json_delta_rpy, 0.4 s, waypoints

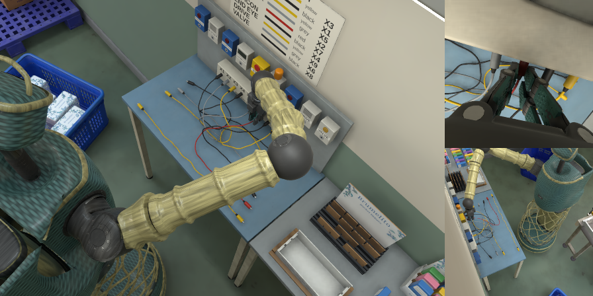R 799 -263 981, 4 -1 -100, -25 -97 0, 13. Base. Camera -40 -597 2272, 43 24 -87, 58 -81 6

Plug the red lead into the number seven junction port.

{"arm": {"position": {"x": 0.5, "y": 0.4, "z": 0.6}, "rotation": {"roll": -0.4, "pitch": 0.0, "yaw": 0.0}, "grip": 0.24}, "base": {"forward": 0.2, "left": 0.0, "turn_left": -0.1}}
